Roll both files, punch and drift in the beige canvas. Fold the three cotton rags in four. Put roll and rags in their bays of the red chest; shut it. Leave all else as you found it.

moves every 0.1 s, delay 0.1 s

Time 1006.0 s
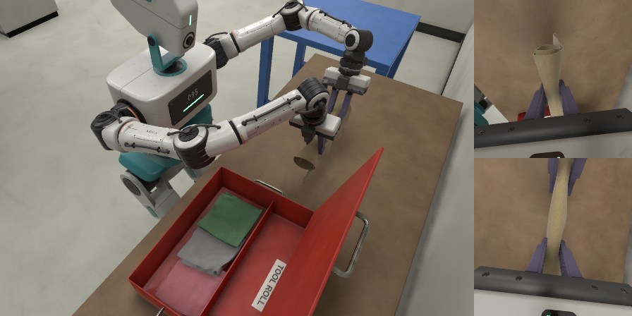C550 R559684417525595521583491444026e475641378 L577685443488594468582491444027e548635529

R482483499499499498500 L481482500499500499500
R478484493499499498500e482489481 L477484494499500498500
R472485485499499499500 L471485486499499498500e494488500
R468487479499499499500 L467486480498499499500e494486495
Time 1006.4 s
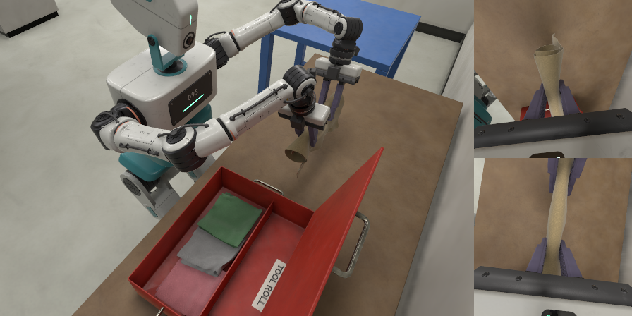C550 R551677417527594520583488445026e469637372 L568677443490594466582488444027e546632533

R467489475499499498500 L466489476498500499500e495487491
R468493474 L467492474498500499500
R470496473499499499500 L470495473499500499500
R472498472 L472497473499500499500
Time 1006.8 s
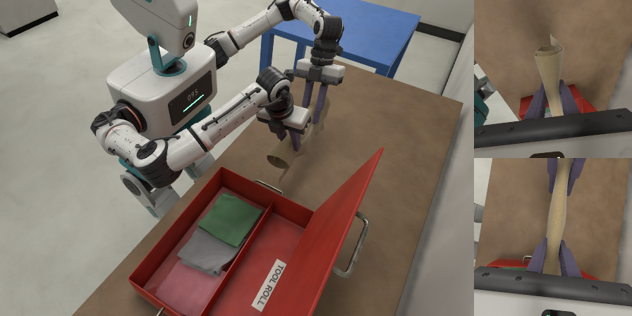C550 R537672406530594519583485446026e456636359 L554673433493593464583485446027e544626529

R472499470499500500500e471504479 L472498472499500499500e495488480
R472499470499500500500e469504481 L471498471499499499500e494486478
R472498469499499499500e468506482 L471498470498499499500e493488475
R472499468e468508484 L471499469498500499500e493489474
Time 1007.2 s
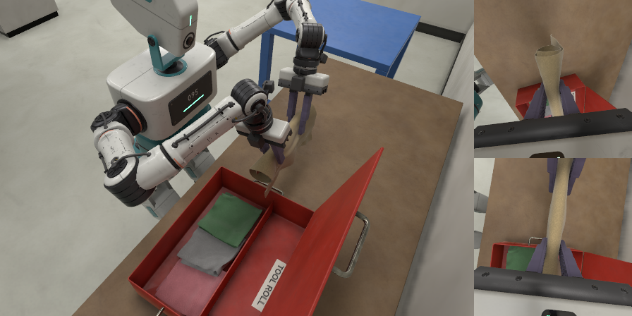C550 R525672393531593518583482447026e443638349 L541672420495593463583483447027e542621519

R472499469499500499500e468508486 L472499469e492490472
R473499469499500499500e468507488 L473498469499500499500
R474499469 L474498470
R475499470499499500500 L475498470498499499500
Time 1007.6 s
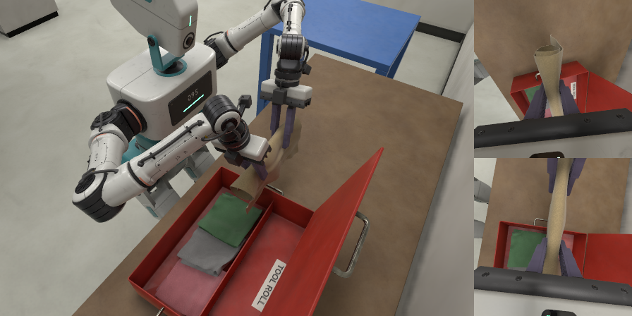C550 R512672379533593517583480448026e428642342 L529672406497593462583481447027e538616506

R476500470499499499500 L475500470
R475501469 L475500469499500499500e484494469
R473501467 L474500467499500499500e481494467
R473501466499500499500 L473500466e481497467
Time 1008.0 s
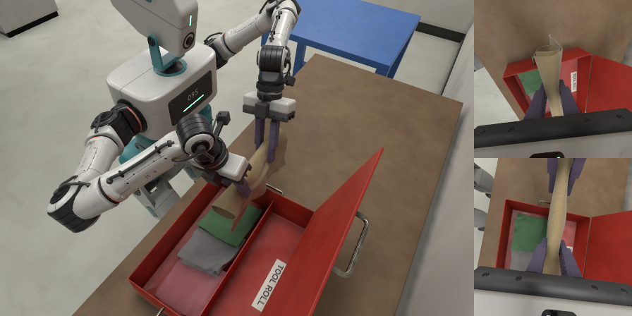C550 R501672366534593516583479449026e415646339 L518672393498592461583480448027e532614492

R475502467 L474502467499500499500
R476503468 L475503469498500499500
R478504471499500500500 L478503472
R482504476 L481504477e482502478
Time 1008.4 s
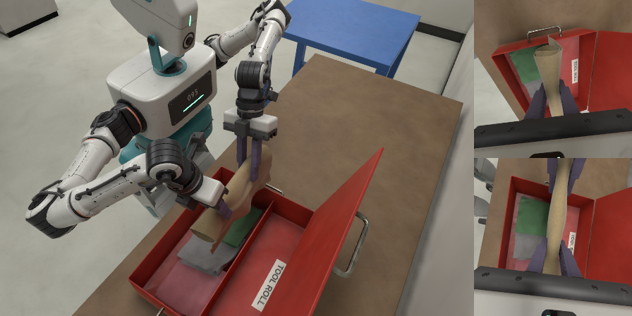C550 R491673353535592516583478449026e403651338 L507673379500592461583478448027e524614477

R487505483499499499500 L487504483499500499500e485501484
R493506488 L492505489
R498510493 L498509494
R502515497499500500500 L502515497499500499500
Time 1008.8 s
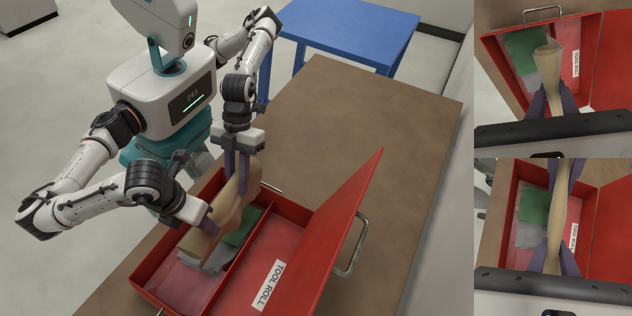C550 R484676342536592516583476450026e397654339 L500676370501592460583477449027e518615469

R504521497e492504501 L503521498
R504527496499500499500 L504526497
R504529496 L505529496
R504529497 L505528496499500500500e503507495
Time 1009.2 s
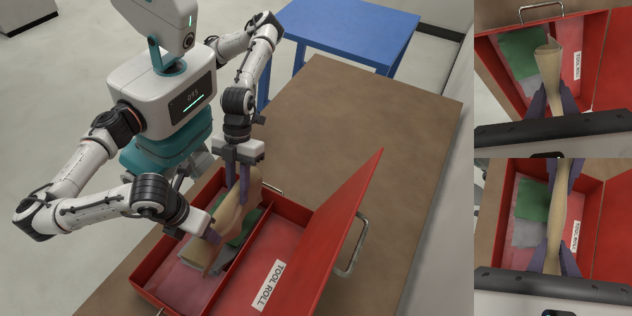C550 R485683341536592515583476450026e394656339 L501684368502591459582476449027e520618468

R504525497500500499500 L504524497e501505496
R503519498 L503518498499500499500e501505496
R502510498 L501510499e501503498
Le500501499
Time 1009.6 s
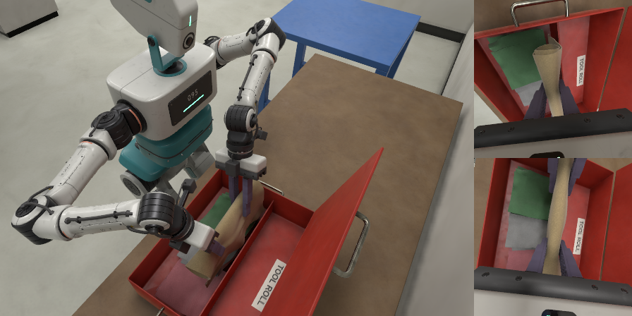C550 R487696339537592515583475450026e392659339 L503697366502591459582475449027e521622466

hold
L500498501
hold
hold
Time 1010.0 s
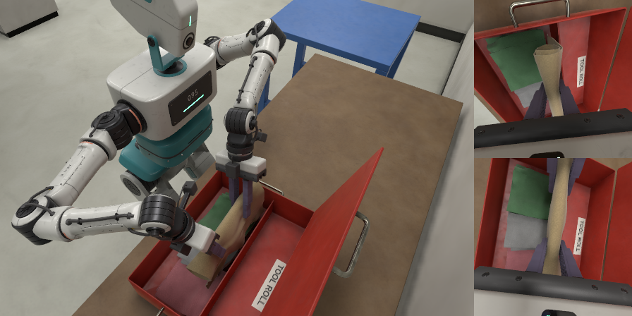C550 R487697339537592515583474450026e392660339 L503698366503591458582474449027e521622465

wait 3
R504501498 L505500498
R509503495 L510502495
R512504493 L513504493
R513504492 L513504492
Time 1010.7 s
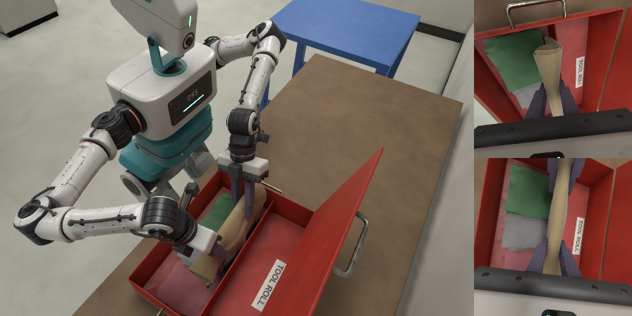C550 R489698338537592515583475450026e394660339 L505698365502591458582475449027e522624465

R513504492 L513503492
R514504491 L514503492
R516503490 L515503491
R516503490 L516503491
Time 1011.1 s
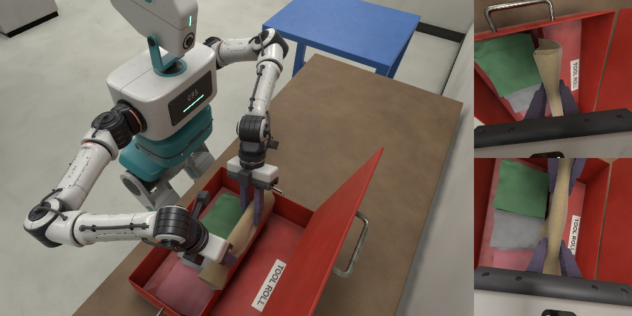C550 R495700334537592515583475450026e399660338 L511700361502591459582475449027e523628463

R515503491499501499500 L516502491
R514504492 L514503492e498506493
R511507493 L510507494e499506494
R508512495 L508511495e501508496
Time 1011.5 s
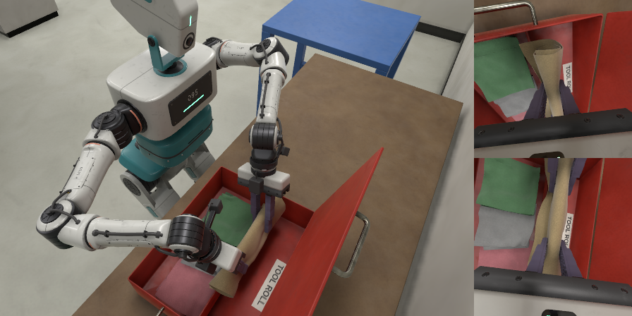C550 R502702330537592514583474450026e406660337 L518702357502591459582475449027e523633460

R506515496 L507515496
R505517497 L506516497
R505516497 L505516498
R505515497 L504515498
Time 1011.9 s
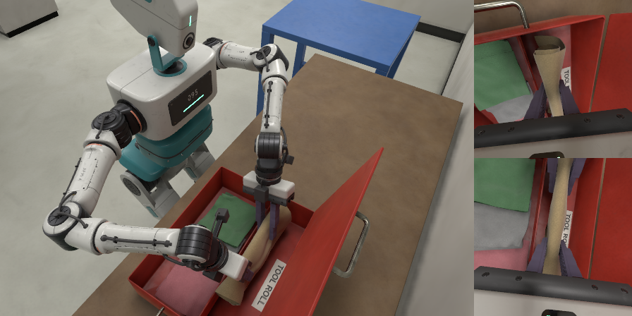C550 R505709328537592514583474450026e408662337 L521709355502591459582475449027e524637458

R505514497 L504513497
R504513497500500500500e504501500 L505512497
R505510497e505500500 L505510497
R506508497e506501500 L505508497
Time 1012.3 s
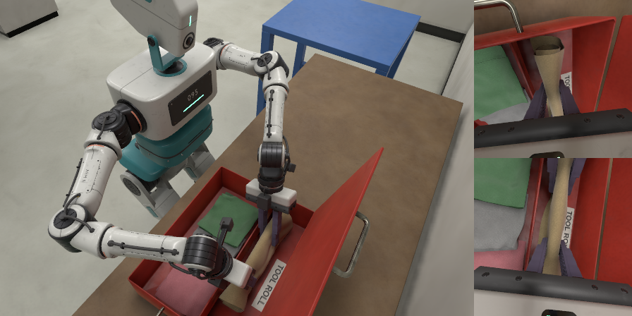C550 R507715327537592514583474450026e410664337 L523715354503591459582475449027e525642456

R505507497 L505507497
R505506497 L505506497
R505506497 L505505498
R504504498 L504504498
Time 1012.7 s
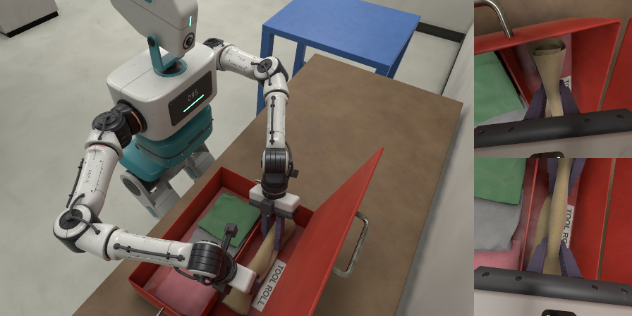C550 R510719325537592514583474450026e413664337 L526719353503591458582475449027e525646455

R502502499 L502502499
hold
hold
hold
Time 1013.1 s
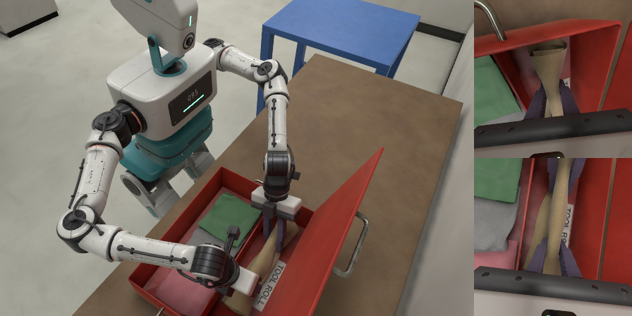C550 R511721325537592514583474450026e414665337 L527721352503591458582475449027e524647454

R500501499 L500501500
R500503499 L500503500
R500504500 L500504500
R501503500500500500510 L500504500500500500510
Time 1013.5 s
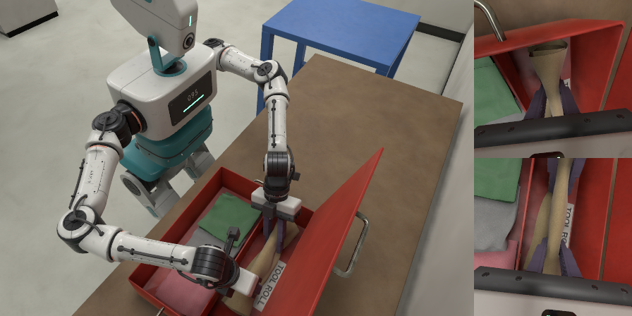C550 R511721325537592514583474450026e414665337 L527722352503591458582474449027e525648454

L500502500
R500501500500500500505 L500501500500500500504
hold
hold
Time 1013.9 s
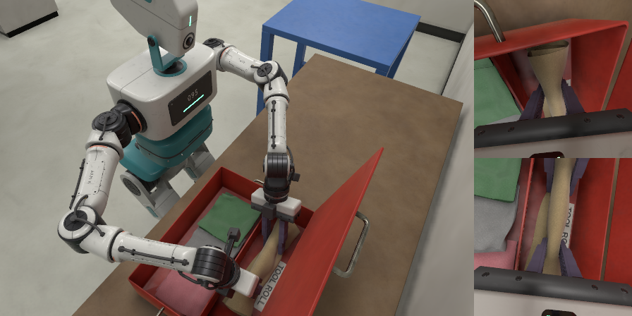C550 R511722325537592514583474450026e414666337 L527722352503591458582474450037e524648454

R500500500
hold
R500500500500500500497
R500500500500500500490
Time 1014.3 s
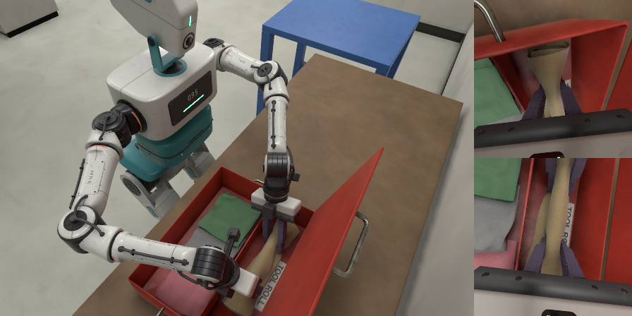C550 R511722325537592514583474450028e414666337 L527722352503591458582474450031e525648454

hold
R500500500500500500504
hold
hold
hold
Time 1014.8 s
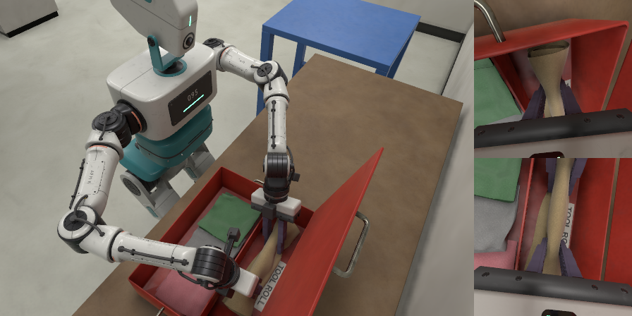C550 R511722325537592514583474450026e414666337 L527722352503591458582474450031e525648454

hold
hold
R500500500500500500503 L500500500500500500503
hold
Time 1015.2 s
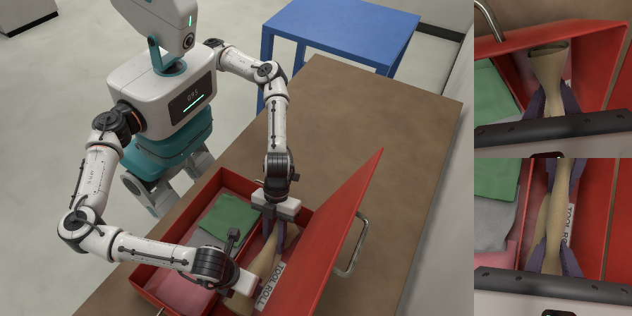C550 R511722325537592514583474450030e414666337 L527722352503591458582474450031e525648454

R501500499500500500503 L501501499500500500506
R501501499
R500501500500500500504 L500501500500500500504
R500500500
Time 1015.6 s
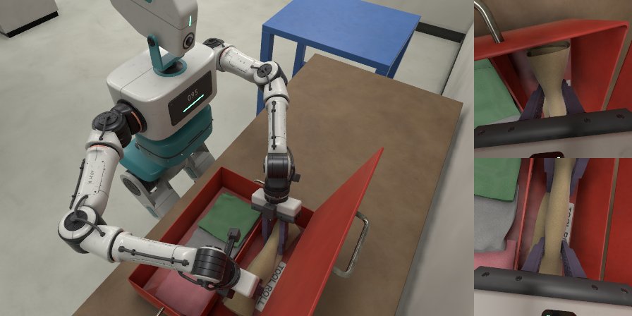C550 R511722325537592514583474450037e414666337 L527723352503591458582474449037e524649454

R500500500500500500504 L500499500500500500504
hold
R500500500500500500503 L500500500500500500503
hold
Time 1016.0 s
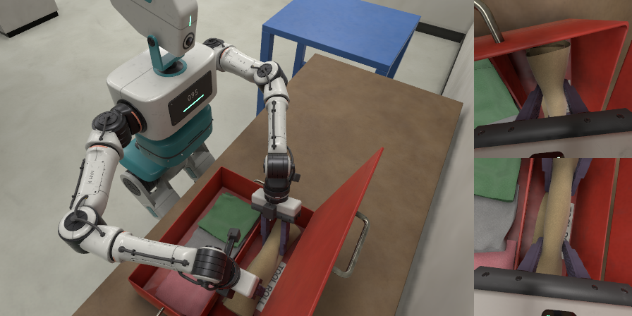C550 R511722325537592514583474450045e414666337 L527723352503591458582474450045e524649454

R500500500500500500504 L500500500500500500504
hold
R501499500500500500504 L501499500500500500504
hold
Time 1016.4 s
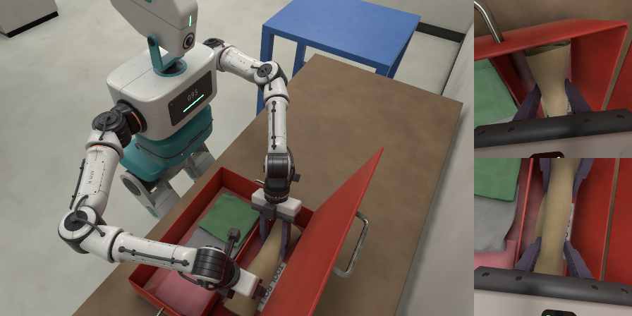C550 R511722325537592514583474450052e414666337 L527723352503591458582474450052e524649454

R501498500 L501498499
R500495500 L500496499
R500492500500500500503 L499493500500500500503
R500489500 L500489501e498491501
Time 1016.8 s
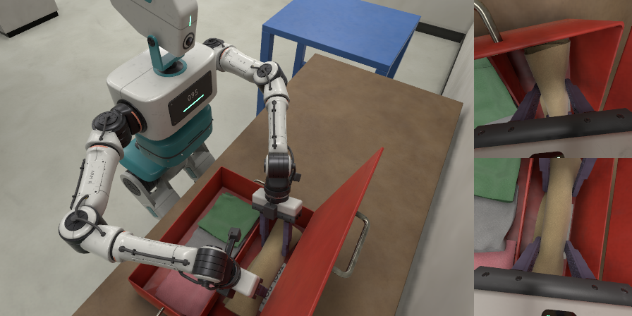C550 R511721324537592514583474450056e415665337 L528722351503591458582474450056e524649454

R500486500 L500487501
R500484500 L499484500
R499483501 L499483500
R498480501 L499479501
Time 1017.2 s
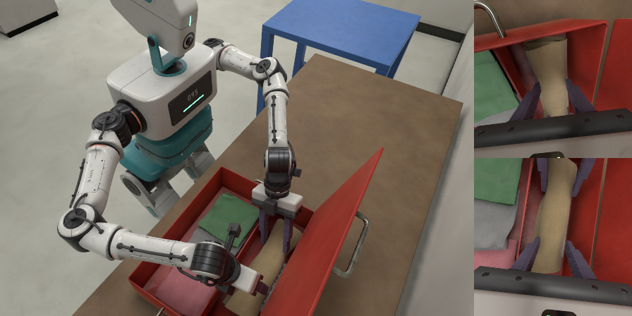C550 R511716324537592514583474450059e415664337 L527716352503591458582474449059e524645454

R497477502 L497477502
R495473503 L495473503
R494470504e498486501 L494470504e496482504
R493469504 L493469505e495481504
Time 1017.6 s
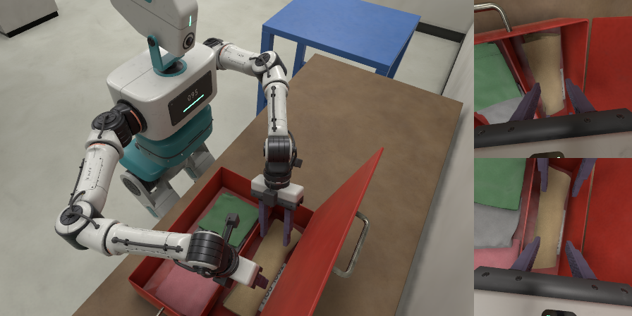C550 R510705325537592514583474450059e415660337 L526705352503591458582474450059e523640456

R493470504 L493470504e495484504
R494475504 L494475503
R495481503 L496481503
R497490502 L497489502
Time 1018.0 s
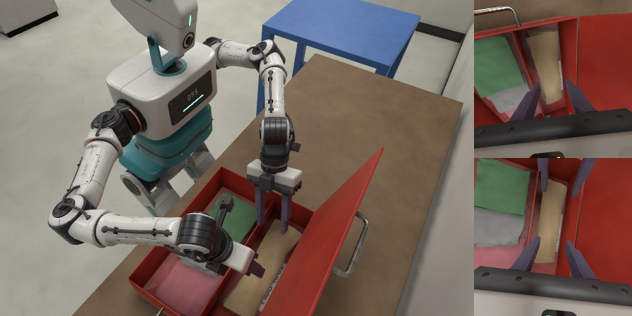C550 R507692327537592514583474450059e413655337 L523693354503591458582474450059e521633457

R499496500
hold
R501500500
hold
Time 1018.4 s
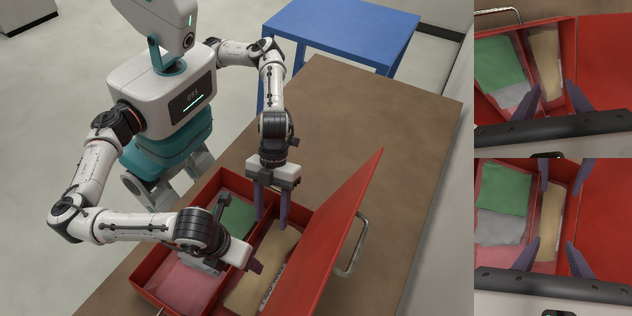C550 R506690327537592514583474450059e413654338 L522690355503591458582474450059e520632458

hold
hold
L500501499
hold
hold
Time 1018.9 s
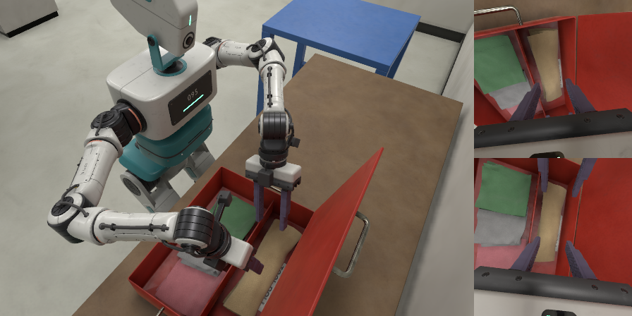C550 R506690328537592514583474450059e414654338 L522690355503591458582474450059e520632458

hold
R500492497497501499503 L500495510501499500500
R501484494494501498500 L500489520502499499500
R501478493493502497500 L500484527502499499500
R501477492493502497500 L499483529502498500500e507479521
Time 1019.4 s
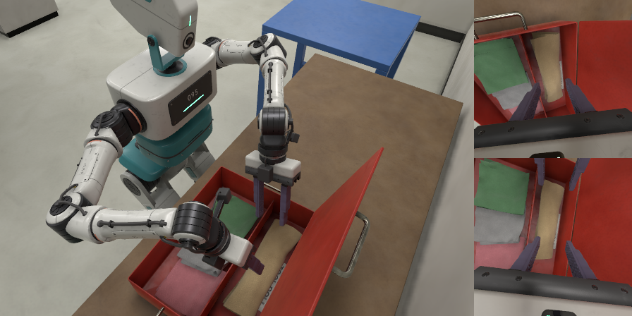C550 R506686326539592510582471451059e413653338 L522688359504591460583474450059e522629461

R501475491494502497500 L499482530503498500500e505479524
R501473491494501497500 L499482532503499500500e506481525
R502472490493501498500 L500483534503499500500e506482527
R503471490493502497500 L500485536503499500500
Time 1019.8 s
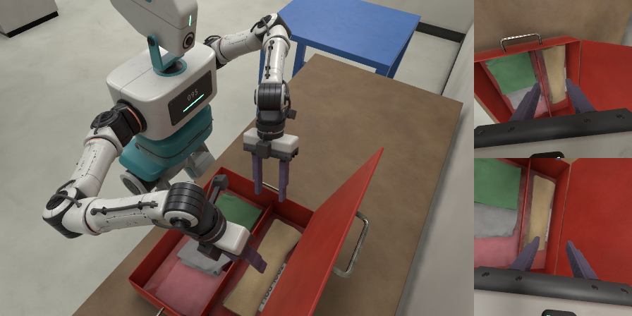C550 R507675322543590500579462452062e413649338 L522680372506593463584475451059e525620472

R503471490493502497503 L501487536503499500500
R502470489493502497504 L502490537503498500500
R504468488493502497500 L505493539502495500500e505487534
R505465487493503496505 L507494542501492501500e504487538
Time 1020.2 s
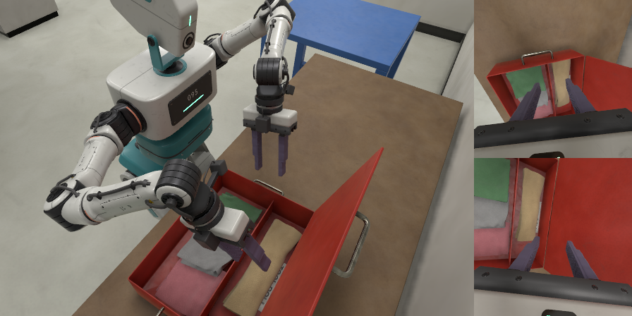C550 R508662318547588489576454454062e415644340 L522674388507594466585477453059e529613486

R506461487492503496500 L509495546501490501500e505490542
R508458485492504496500 L511495549501490501500e504493545
R509457484492504496500 L513496550501490500500e503496547
R510457483492503496504 L514497551501490500500e502499547
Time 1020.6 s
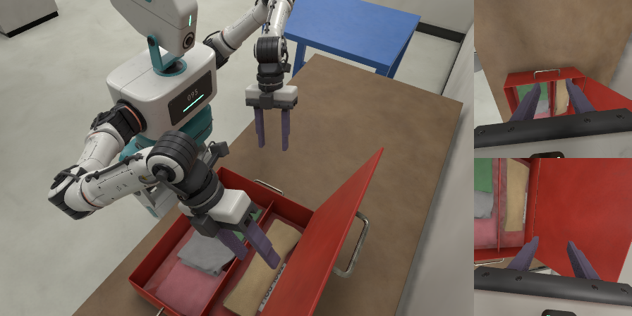C550 R511645312551583478571445456067e420636343 L526672408511594467591477465059e531609505

R510461483492503496500 L514497550501490501500e501502546
R510467484492504496500 L513497548501490501500e499505544
R511475484492504496500 L512498544501490500500e498506539
R511483485492503496500 L510499539501490500500
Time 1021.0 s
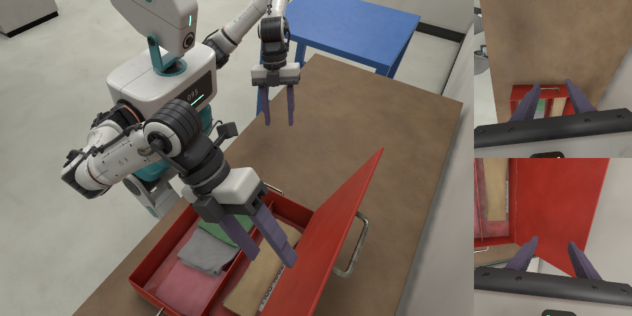C550 R515628304554577466566436460071e428627349 L532670430515594469595478479059e531609526

R511491485493503496500 L509501534501491500500e503514528
R511497486495503497500 L508503532501492500500e505517525
R512500487496502498500 L507504529501493500500
R512499488496502498500 L506504526501493500500e502513519
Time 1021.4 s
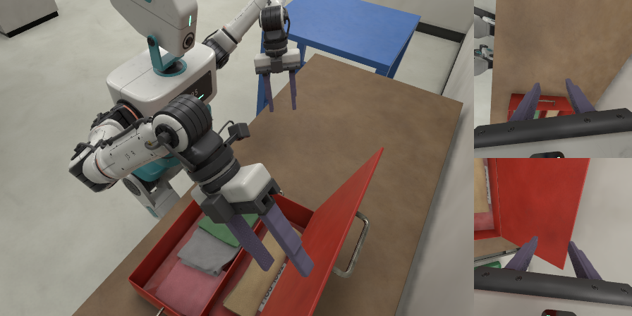C550 R520623298556571456561429463071e432626351 L536671446519594471597478493059e532615540

R509499489497503498500 L505504522501492500500e504514514
R508499491497502499500 L504504517501493500500
R504499495498501499500 L502502509500496500500
R501500498 L501500503500498500500
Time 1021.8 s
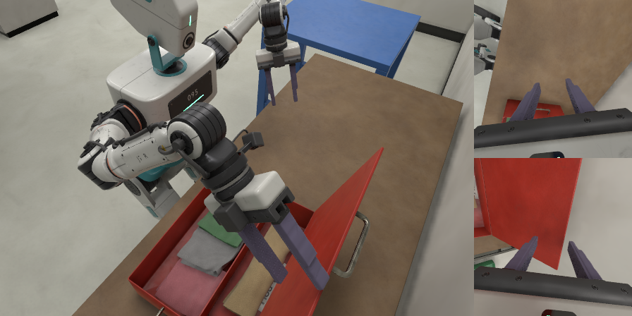C550 R524622293556567451558427465071e435626352 L538672456522594474597478503059e533621547

hold
hold
R503504499
R506508497
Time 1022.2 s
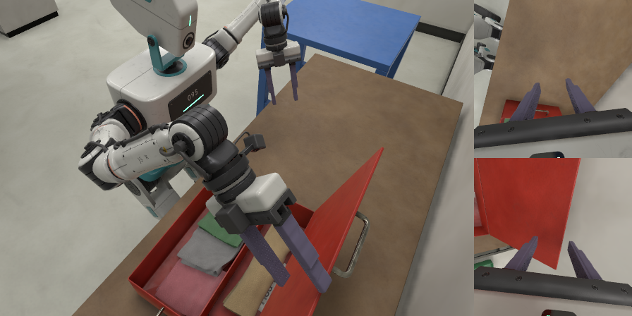C550 R524622293556567451557426465071e435626352 L539672457523594474597478505059e533621548

R509510495
R510511494
R510511495
R508510495
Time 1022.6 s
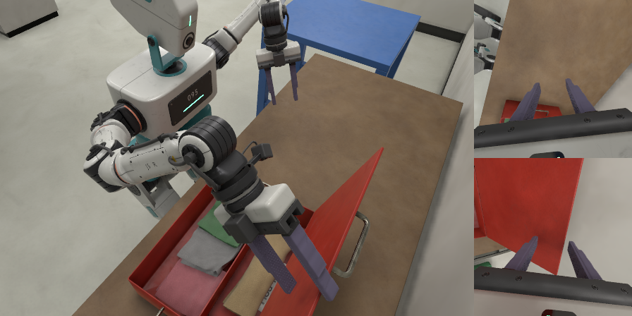C550 R528627291556567451557426465071e438628352 L539672457523594474597478505059e533621548

R506507496
R504505497499500500496
R500502500500500500500
R497500502500500500493
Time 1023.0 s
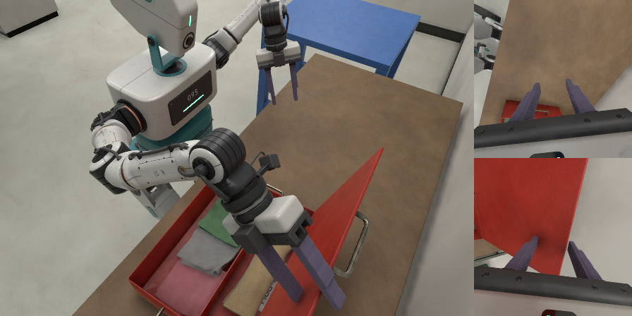C550 R530630289556567451558426465071e439629352 L539672457523594474597478505059e533621548

R493498504e487499495
R488497506501499499496
R485496508
R484498509501500500496
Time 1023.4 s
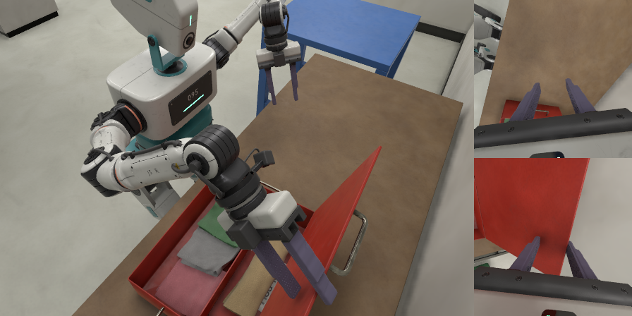C550 R528629291557566451557426466060e435629350 L539672457522594474597478505059e533621548

R485498508501499500500
R485500508501498500496
R483499509502498500500
R482500510502499501496
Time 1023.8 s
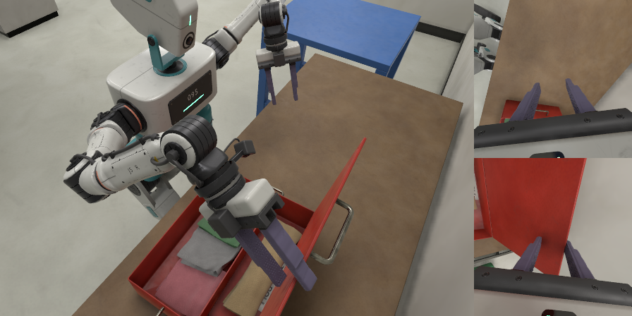C550 R522627295558566452557425466053e427630347 L539673457522594474597478505059e533621548

R481501510502499501500
R481502510502498500497
R479502511503497500500
R479502512503497500497e478503497
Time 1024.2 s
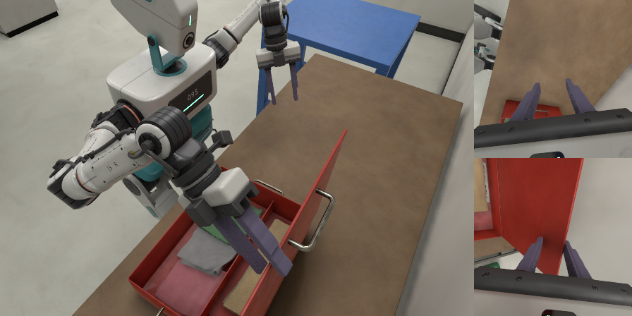C550 R513626300560566455557425466047e419632344 L539673457522594474597478505059e533621548

R478501513503497499500
R477500514504496499500
R477500514504496500500
R477501514503497500497
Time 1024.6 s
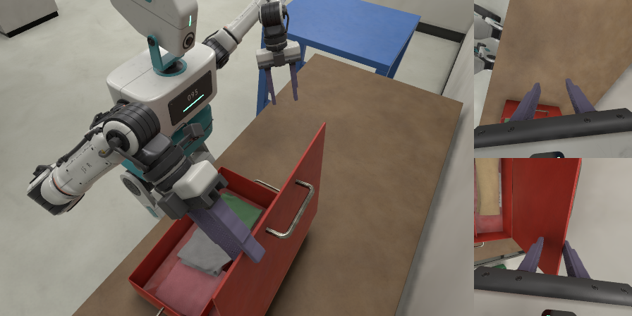C550 R503627306563567462558426465044e409635343 L539672457522594474597478505059e533621548

R475504515503497499500
R474506515504496499500
R474511515504496500500
R475513515503497499500
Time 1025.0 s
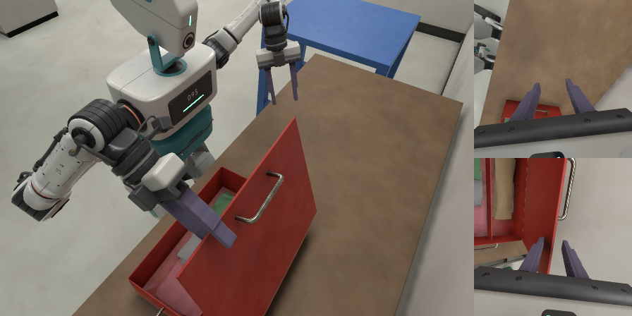C550 R494628312565568467558427465042e400640342 L539672457522594474597478505059e533621548

R478512514503497499500
R483509511503496500500
R491505506502497500500
hold
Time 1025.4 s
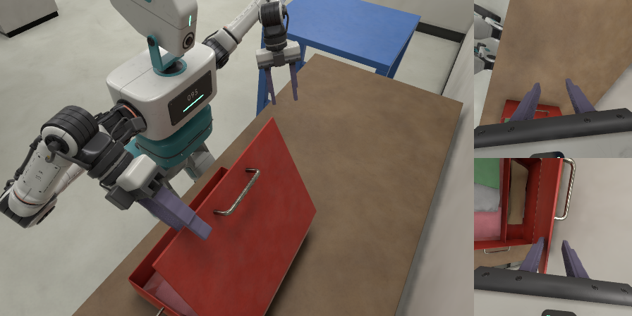C550 R482634318568569474560428464041e390646342 L539672457522594474597478505059e533621548

hold
hold
R493505504501499499500
R485512509503498499500
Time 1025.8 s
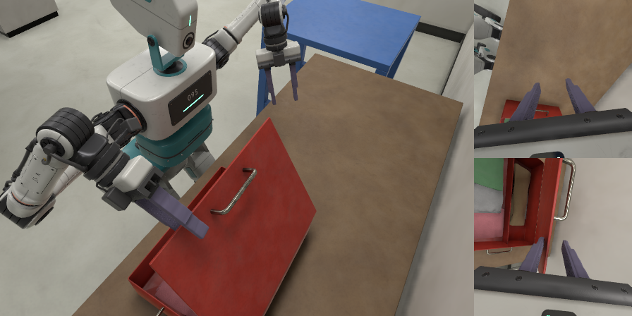C550 R481634319568569476560428464041e390646342 L539672457523594474597478505059e533621548

R480517512503497499500
R479519513503496499500
R478520513503496499500
R479520512503497499500
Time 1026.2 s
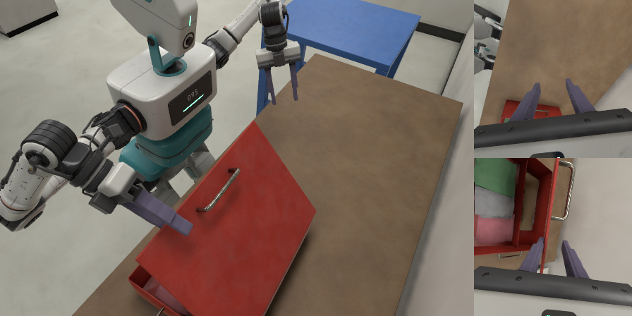C550 R473642324571569483560429464042e380653344 L539672457522594474597478505059e533621548

R481520511503497499500
R483520511503497499500
R484521510502497499500
R484521509502497499500
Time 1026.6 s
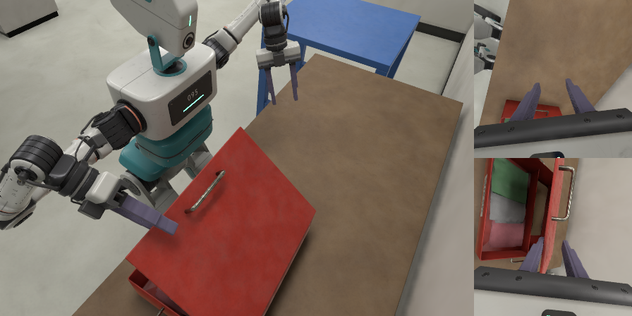C550 R464651329573568488560429463042e369661349 L539672457522594474597478505059e533621548

R486521508503497499500
R487522508503497499500e484516514
R488522507502497499500e484517515
R488522506502498499500e486515515
